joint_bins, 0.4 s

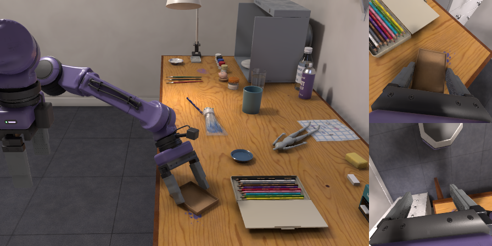R joints 152 42 54 101 95 115 -172, 440 -196 227, 0 0 -100, 0 100 0, 94. L joints 103 0 44 39 -10 -46 157, 744 -13 19, 41 -49 -77, -76 -65 0, 77. Torso joints 533. Camera 681 -756 591, 5 89 -45, 100 -4 2

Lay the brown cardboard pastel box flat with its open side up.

128 128 128 128 128 128 128 255 130 128 128 129 128 127 129 255 128
